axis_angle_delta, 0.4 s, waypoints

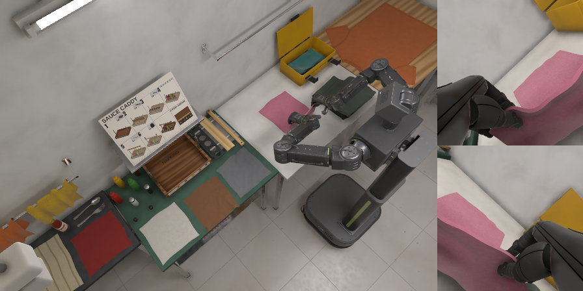R 503 -88 129, 24 0 -97, 97 0 24, 0, tips 14 33 105, 20 42 106, 2 38 105, -10 38 102, -23 40 92. L 502 86 135, 23 0 -97, -97 1 -23, 0, tips 15 -35 106, 17 -47 107, 7 -44 108, -11 -38 102, -23 -40 92. Base. Camera -137 986 1821, 42 -24 -87, -64 -76 -10

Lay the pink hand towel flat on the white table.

right position: 10.5 -0.1 -5.9; rotation: 0.00 1.00 0.01 18.3; thumb: 0.2 2.5 -1.1; index: -0.3 -1.4 -0.6; middle: 0.2 -0.5 -0.3; little: 0.0 0.0 0.0
left position: 10.9 -0.1 -6.2; rotation: 0.01 1.00 0.00 17.9; thumb: 0.1 -2.8 -1.2; index: -0.1 1.6 -0.6; middle: -0.3 1.1 -0.6; ring: 0.0 0.0 0.0; little: 0.0 0.0 0.0
base: 0.0 0.0 0.0
